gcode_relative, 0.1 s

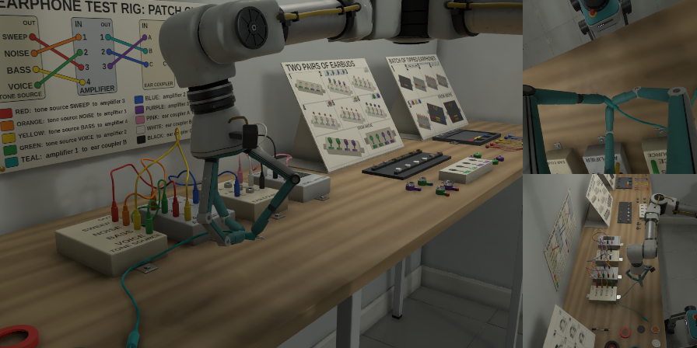R 517 3 35, -15 -14 -98, 74 64 -21, 13, tips 0 -17 166, 10 5 166, -9 5 167. Base. Camera 66 516 318, 62 -75 -25, -77 -64 0

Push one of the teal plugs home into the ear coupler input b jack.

G91 G1 X0.2 Y-0.3 Z21.1 A0.3 B-0.3 C-0.7 S0.0
M100 (thumb) 0.0 1.2 -0.9
M100 (index) -1.0 -0.5 -0.5
